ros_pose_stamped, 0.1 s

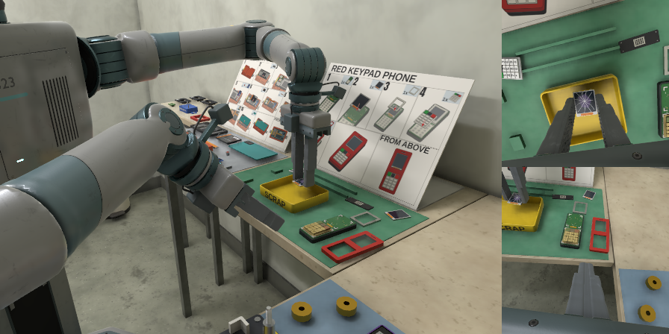R 558 38 88, 46 54 -71, 76 -65 0, 0. L 538 317 46, 0 0 -100, 76 -65 0, 33. Base. Camera 739 -508 422, -35 86 -38, 93 36 -4
right_pose: {position: {x: 0.5575, y: 0.0382, z: 0.0878}, orientation: {x: -0.840, y: -0.385, z: -0.348, w: 0.161}}
right_gripper: {position: 0.0000}
left_pose: {position: {x: 0.5380, y: 0.3169, z: 0.0463}, orientation: {x: -0.909, y: -0.416, z: 0.002, w: 0.001}}
left_gripper: {position: 0.0332}
base: {forward: 0.0000, left: 0.0000, turn_left: 0.000}

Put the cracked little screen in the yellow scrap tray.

right_pose: {position: {x: 0.5574, y: 0.0383, z: 0.0879}, orientation: {x: -0.840, y: -0.385, z: -0.348, w: 0.161}}
left_pose: {position: {x: 0.5383, y: 0.3156, z: 0.0421}, orientation: {x: -0.909, y: -0.416, z: 0.002, w: 0.001}}
left_gripper: {position: 0.0290}
